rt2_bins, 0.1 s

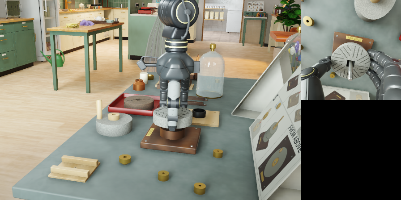R 689 18 881, 0 0 -100, 12 99 0, 103, tips 0 -65 176, 30 54 178, 0 61 178, -30 54 178. Camera 588 -850 1190, 4 95 -30, 100 -4 2

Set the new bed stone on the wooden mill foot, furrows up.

0 128 128 124 128 128 128 109 128 128 128 128 128 128 128 128 128 128 128 128
